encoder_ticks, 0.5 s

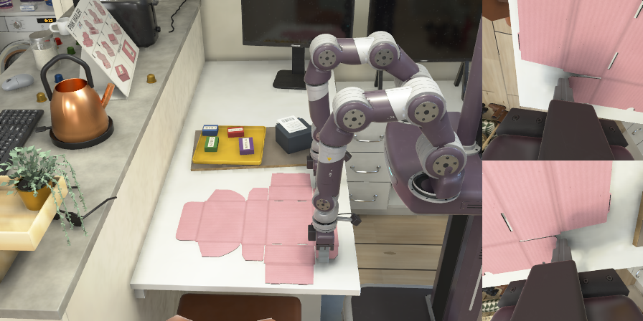R joints -3 45 33 109 4 -7 -1, 327 -169 12, 0 -2 -100, 1 -100 2, 0. L joints 1 24 61 91 -15 4 15, 329 205 25, 0 1 -100, 1 -100 -1, 0. Torso joints 706. Base. Camera 410 1380 1164, 10 -82 -56, -100 -8 -5
2013,2556,2423,3292,2094,1973,2032,0,2060,2323,2739,3088,1875,2098,2214,0,706,0,0,2048

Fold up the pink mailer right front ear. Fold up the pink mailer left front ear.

2011,2557,2430,3284,2025,1972,2102,0,2013,2345,2566,3255,1956,2079,2178,0,706,0,0,2048
